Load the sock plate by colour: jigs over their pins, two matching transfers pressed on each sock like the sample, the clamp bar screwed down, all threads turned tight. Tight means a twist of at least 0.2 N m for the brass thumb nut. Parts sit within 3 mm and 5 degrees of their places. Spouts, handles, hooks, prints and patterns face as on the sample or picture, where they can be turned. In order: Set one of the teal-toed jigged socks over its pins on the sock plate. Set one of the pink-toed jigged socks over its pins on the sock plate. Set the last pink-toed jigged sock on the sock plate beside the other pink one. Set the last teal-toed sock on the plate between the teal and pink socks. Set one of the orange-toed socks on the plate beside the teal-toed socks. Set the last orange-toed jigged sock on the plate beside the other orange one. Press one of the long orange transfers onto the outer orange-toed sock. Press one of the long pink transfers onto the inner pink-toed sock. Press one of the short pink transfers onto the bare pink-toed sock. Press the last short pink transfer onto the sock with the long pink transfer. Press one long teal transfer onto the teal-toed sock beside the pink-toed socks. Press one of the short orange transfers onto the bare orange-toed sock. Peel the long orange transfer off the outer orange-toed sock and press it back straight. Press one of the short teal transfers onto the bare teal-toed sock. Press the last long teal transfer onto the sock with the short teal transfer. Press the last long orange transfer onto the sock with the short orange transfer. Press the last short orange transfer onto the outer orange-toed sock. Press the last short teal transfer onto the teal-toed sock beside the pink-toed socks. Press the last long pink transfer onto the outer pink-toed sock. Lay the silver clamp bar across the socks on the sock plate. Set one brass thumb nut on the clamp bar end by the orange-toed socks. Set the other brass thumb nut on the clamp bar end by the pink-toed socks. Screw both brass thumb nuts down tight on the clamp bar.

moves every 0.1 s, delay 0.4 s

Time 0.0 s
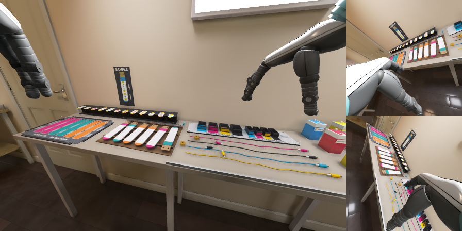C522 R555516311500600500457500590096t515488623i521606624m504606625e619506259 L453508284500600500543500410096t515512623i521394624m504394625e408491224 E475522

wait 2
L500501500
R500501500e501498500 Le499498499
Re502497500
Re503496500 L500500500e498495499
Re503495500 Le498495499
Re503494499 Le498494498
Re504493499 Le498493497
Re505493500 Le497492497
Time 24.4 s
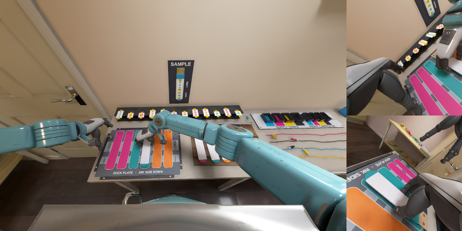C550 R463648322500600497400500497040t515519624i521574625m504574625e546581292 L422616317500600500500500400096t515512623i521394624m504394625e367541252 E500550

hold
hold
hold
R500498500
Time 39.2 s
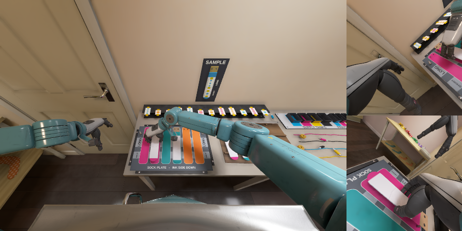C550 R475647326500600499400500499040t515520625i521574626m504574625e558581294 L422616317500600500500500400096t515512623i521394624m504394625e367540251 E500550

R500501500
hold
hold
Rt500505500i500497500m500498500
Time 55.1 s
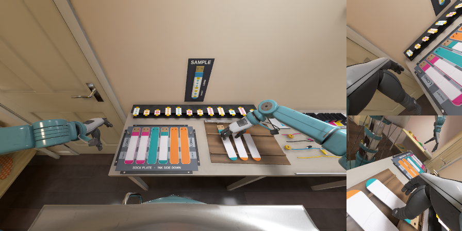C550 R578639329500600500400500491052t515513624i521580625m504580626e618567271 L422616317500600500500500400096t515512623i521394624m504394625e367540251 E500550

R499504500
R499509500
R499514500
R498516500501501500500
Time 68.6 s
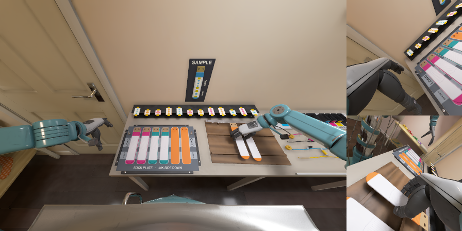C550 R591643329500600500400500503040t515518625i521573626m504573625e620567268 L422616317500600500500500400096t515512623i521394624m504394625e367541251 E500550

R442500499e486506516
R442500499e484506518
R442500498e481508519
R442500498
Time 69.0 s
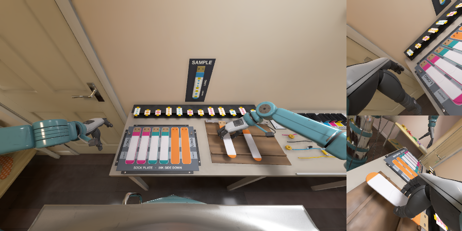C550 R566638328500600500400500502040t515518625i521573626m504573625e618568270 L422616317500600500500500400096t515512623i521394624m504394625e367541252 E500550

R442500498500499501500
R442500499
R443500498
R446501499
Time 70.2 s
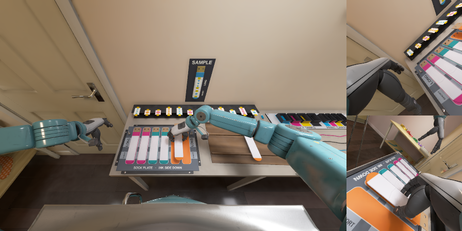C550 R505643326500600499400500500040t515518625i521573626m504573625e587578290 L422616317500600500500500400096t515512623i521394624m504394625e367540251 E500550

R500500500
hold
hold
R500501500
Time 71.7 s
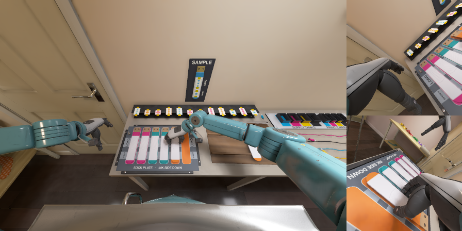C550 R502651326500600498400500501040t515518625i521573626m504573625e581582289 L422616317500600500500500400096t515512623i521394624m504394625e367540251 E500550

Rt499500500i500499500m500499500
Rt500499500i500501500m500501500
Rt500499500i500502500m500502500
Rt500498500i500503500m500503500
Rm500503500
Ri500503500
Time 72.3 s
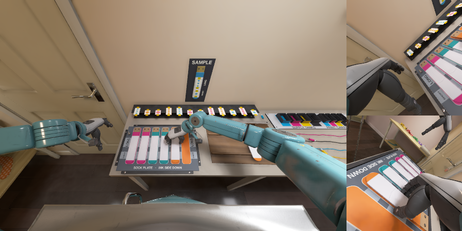C550 R502651326500600498400500501041t515517625i521573626m504573625e581583289 L422616317500600500500500400096t515512623i521394624m504394625e367540251 E500550

Rt500501500
Ri500501500
R500499500
R500498500
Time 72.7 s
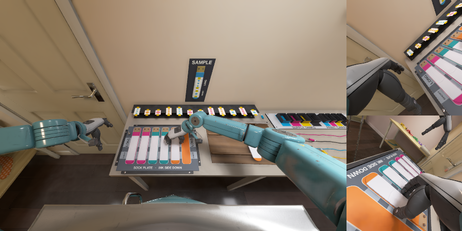C550 R502651326500600498400500501047t515515625i521577626m504577625e581583289 L422616317500600500500500400096t515512623i521394624m504394625e367540251 E500550

R500495501
R502491501t500497500i500503500m500503500
R505486500
R514481500
R528477501
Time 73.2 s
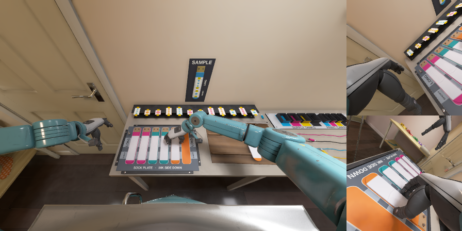C550 R502650326500600498400500501046t515516625i521577626m504577625e581582289 L422616317500600500500500400096t515512623i521394624m504394625e367540251 E500550

R540479501e535485493
R550487500e538486488
R555495500e537489483
R557499501500501500500e534491480
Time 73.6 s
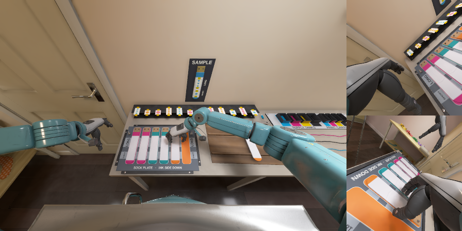C550 R506644327500600498400500501051t515513625i521580626m504580625e585580289 L422616317500600500500500400096t515512623i521394624m504394625e367540251 E500550

R558500501
R558501501
R558501501
R558500501
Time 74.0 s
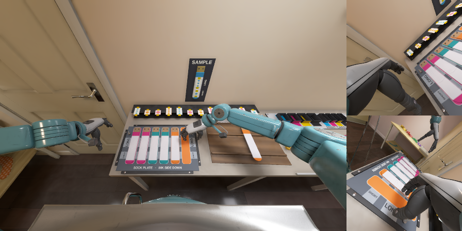C550 R528639327499600498400499501052t515513625i521580626m504580625e600574284 L422616317500600500500500400096t515512623i521394624m504394625e367540251 E500550

R558500500500500499500
R558500501
R558500501e513489488
R557500501e510491491
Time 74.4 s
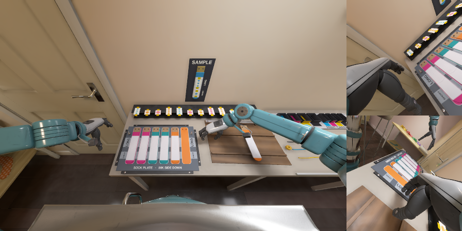C550 R555639327499600499400499502052t515513625i521580626m504580625e615570273 L422616317500600500500500400096t515512623i521394624m504394625e367540251 E500550

R557500501e507494493
R557501501501501500500e505495496
R554502501
R548504501
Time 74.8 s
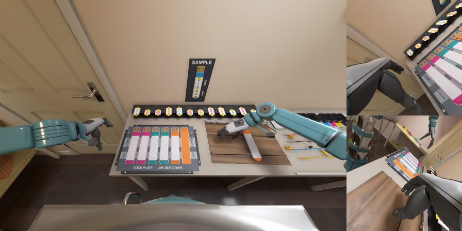C550 R577639328500600499400500502052t515513625i521580626m504580625e619567268 L422616317500600500500500400096t515512623i521394624m504394625e367541251 E500550

R538506501
R528507501
R518506500
R510504500
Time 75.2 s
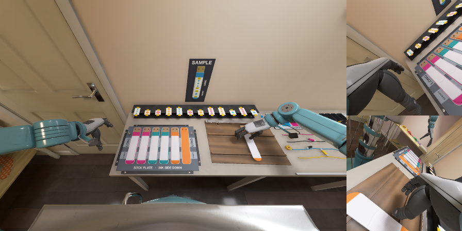C550 R602640328499600500400499503052t515513625i521580626m504580625e621565267 L422616317500600500500500400096t515512623i521394624m504394625e367541252 E500550

R504502501
hold
hold
hold
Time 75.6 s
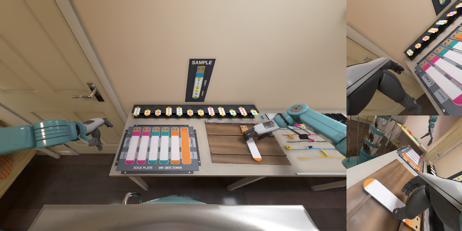C550 R611643328499600500400499503052t515513625i521580626m504580625e619567270 L422616317500600500500500400096t515512623i521394624m504394625e367541252 E500550

R500503500
R499507500
R499511500
R500513500
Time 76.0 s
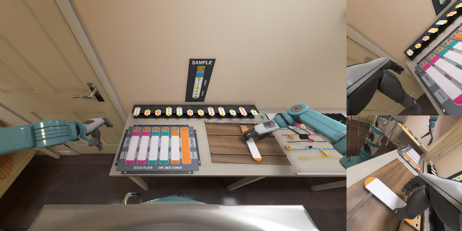C550 R611643328500600500400500503052t515513625i521580626m504580625e619567270 L422616317500600500500500400096t515512623i521394624m504394625e367541252 E500550

R500513500
R500511500
R499507500
R500503500
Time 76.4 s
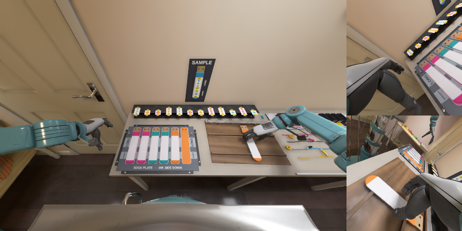C550 R611646328500600500400500503052t515513625i521580626m504580625e617568271 L422616317500600500500500400096t515512623i521394624m504394625e367541252 E500550

hold
hold
Rt500504500i500497500m500497500
Rt500509500i500491500m500491500
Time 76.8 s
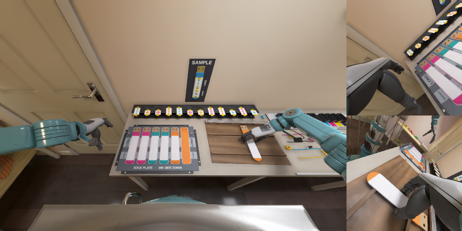C550 R611650328500600500400500503052t515513625i521580626m504580625e614571273 L422616317500600500500500400096t515512623i521394624m504394625e367541252 E500550

Rt500503500i500498500m500499500
Rt500507499i500496499m500498499
Rt500502499m500499499
Rt500506499i500494499m500496499
Rt501509499i500493500m500496500
hold
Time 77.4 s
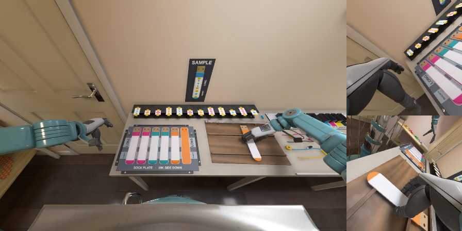C550 R611650328500600500400500503042t515518625i521575626m504575626e614571273 L422616317500600500500500400096t515512623i521394624m504394625e367541252 E500550

hold
hold
Rm500496499
Ri499494498
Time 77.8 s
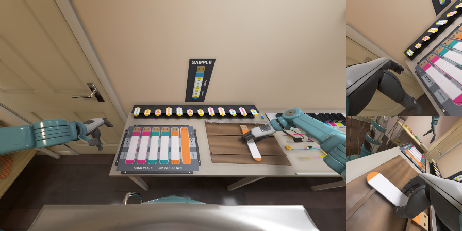C550 R611650328500600500400500503040t515519624i521574625m504575625e614571273 L422616317500600500500500400096t515512623i521394624m504394625e367541252 E500550

R500498500
R500494500
R498488500
R493481500
R482478500
R468478499e516486486
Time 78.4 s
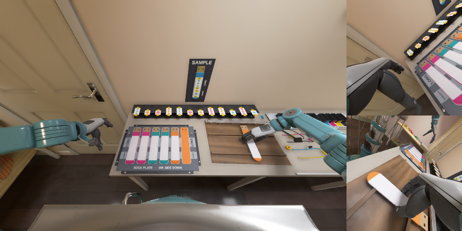C550 R611650328500600500400500503040t515519624i521574625m504574625e615570272 L422616317500600500500500400096t515512623i521394624m504394625e367541252 E500550

R455484498
R446492498
R442497499500499500500
R442499499
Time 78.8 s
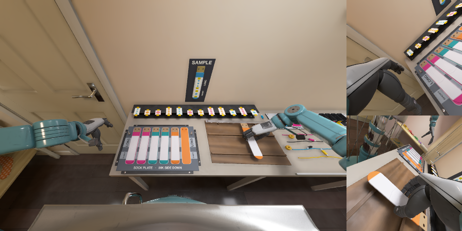C550 R607643329500600500400500503040t515519625i521574625m504574625e619567269 L422616317500600500500500400096t515512623i521394624m504394625e367541252 E500550

R442500499
R442500499e489506513
R442500499500499501500e486507516
R442500499e484507517
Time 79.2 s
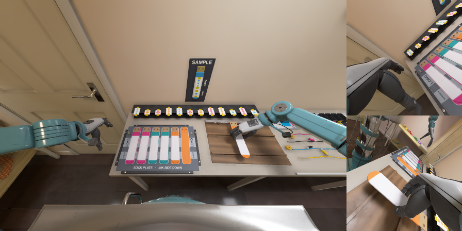C550 R586638328501600500400501502040t515519625i521574625m504574625e622565266 L422616317500600500500500400096t515512623i521394624m504394625e367540251 E500550

R442500498
R442499499
R444501499500499500500t500509498m500497499
R446502499
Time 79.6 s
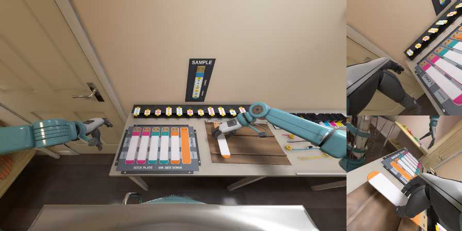C550 R562638327501600500400501501040t515519625i521574625m504574625e617568271 L422616317500600500500500400096t515512623i521394624m504394625e367540251 E500550

R453506499
R464511499
R474515499e481508509
R481516499
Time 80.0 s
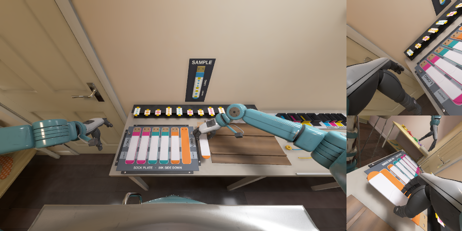C550 R535639327501600500400501500040t515519624i521574625m504574625e605573281 L422616317500600500500500400096t515512623i521394624m504394625e367540251 E500550

R487512500
R493508499
hold
R500501500
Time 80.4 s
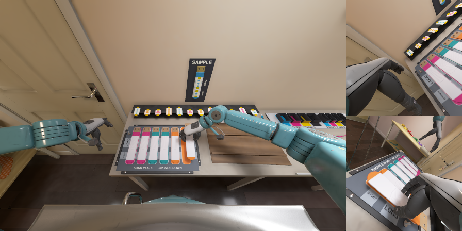C550 R521643326501600500400501500040t515519624i521574625m504574625e598576285 L422616317500600500500500400096t515512623i521394624m504394625e367540251 E500550

hold
hold
hold
R499501500500499500500
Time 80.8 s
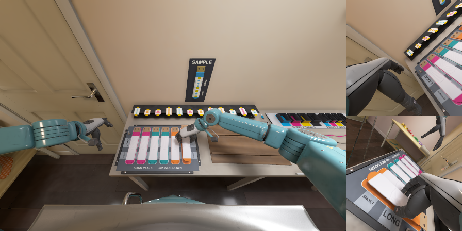C550 R518646326500600500400500500040t515519624i521574625m504574625e594578286 L422616317500600500500500400096t515512623i521394624m504394625e367540251 E500550

R499502500
R499504500
R500507500
R500509500
R500509500
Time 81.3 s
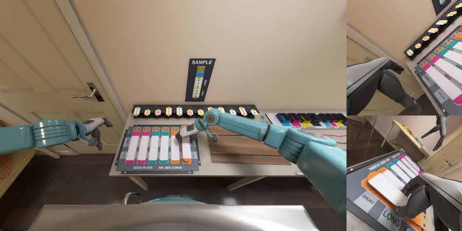C550 R517647326500600500400500499040t515519624i521574625m504574625e594579286 L422616317500600500500500400096t515512623i521394624m504394625e367540251 E500550

R500507500
R500505500
hold
hold
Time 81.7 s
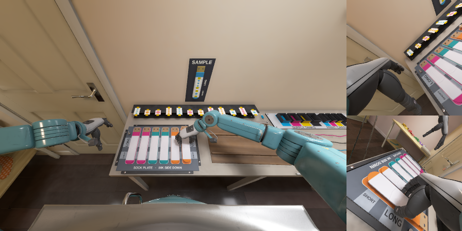C550 R517650326500600500400500499040t515519624i521574625m504574625e593580286 L422616317500600500500500400096t515512623i521394624m504394625e367540251 E500550

hold
Rt500505500i500497500m500498500
Rt501500500i500499500m500499500
Rt500499500i500501500m500501500
Rt500499500i500502500m500502500
Rt500499500
hold
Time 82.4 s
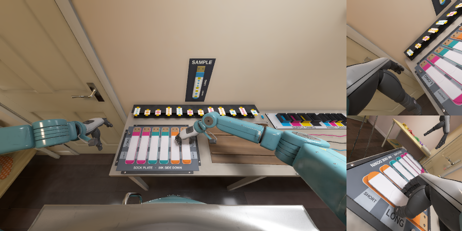C550 R517651326500600500400500499040t515519624i521574625m504574625e592581285 L422616317500600500500500400096t515512623i521394624m504394625e367540251 E500550

hold
Rm500501500
R500498500i500501500
R500495500
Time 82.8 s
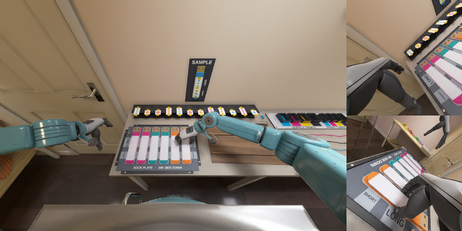C550 R517651326500600500400500499044t515517624i521576625m504576625e592581285 L422616317500600500500500400096t515512623i521394624m504394625e367540251 E500550

R500490500
R500485500
R500481500
R500479500
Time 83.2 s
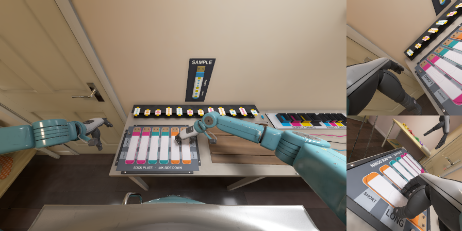C550 R517651326500600500400500499045t515517624i521576625m504577625e592580285 L422616317500600500500500400096t515512623i521394624m504394625e367540251 E500550

R500483500
R500491500
hold
hold
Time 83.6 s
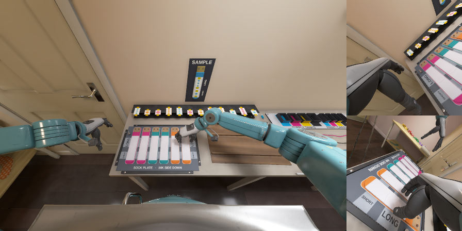C550 R517644326500600500400500500045t515517624i521577625m504577625e594578286 L422616317500600500500500400096t515512623i521394624m504394625e367540251 E500550

hold
Rt500499500i500502500m500499500
Rt500493501i499509502m500491497
Rt500483501i497518501m501475480
Rt500476500i495524499m502468460
Rt500478498i495519497m502479460
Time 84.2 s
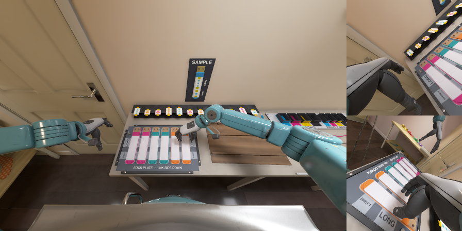C550 R517641326500600500400500499045t515517624i521577625m504577625e596576286 L422616317500600500500500400096t515512623i521394624m504394625e367540251 E500550

Ri497511497m501492471
hold
Rm500499494
Rm500499497
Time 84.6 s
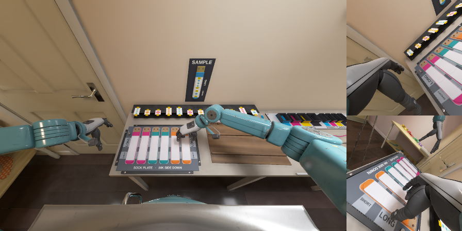C550 R517641326500600500400500499061t515497625i517599626m505547596e596576286 L422616317500600500500500400096t515512623i521394624m504394625e367540251 E500550

hold
hold
Lt517491502i501493497m500497500
Lt548461497i502480490m500484497
